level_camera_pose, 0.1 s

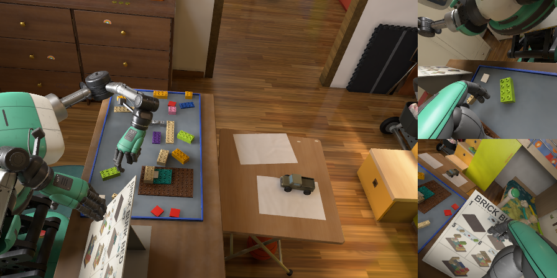R -240 789 504, 0 100 0, 100 0 3, 96, tips 15 -12 123, 21 106 124, 4 106 125, -13 107 122, -28 104 102. L -169 968 822, 9 100 -2, 55 -3 83, 75, tips 15 -2 124, 24 -92 126, 7 -91 125, -10 -40 66, -21 -39 59. Base. Camera 1821, 8 71 70, 99 -11 0
R440697376500600500600500503096t500500500i500500500m500500500r500500500l500500500 L458742456509600498555497583075t500500500i500500500m500500500r500500500l500500500 B500500500

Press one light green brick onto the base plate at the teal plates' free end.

L452742454505600498568498573075i499500499r500500499
